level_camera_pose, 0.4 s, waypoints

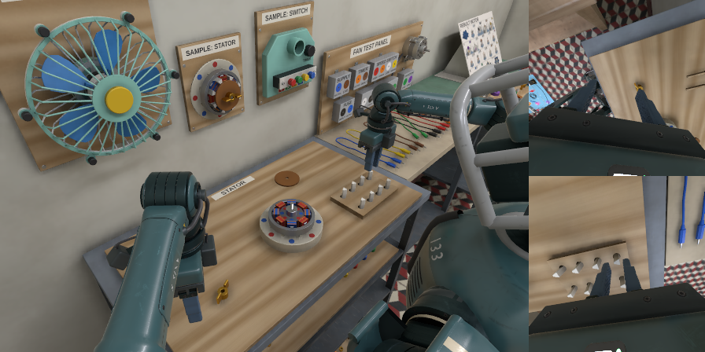R 308 565 824, 1 100 0, 74 0 67, 23. L -123 484 337, 0 100 0, -21 0 98, 70. Base. Camera 642, -1 59 81, 100 1 0
R577641456501600500574500567023 L469621334500600500479500598070 B500500500

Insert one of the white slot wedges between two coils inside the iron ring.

R577646456
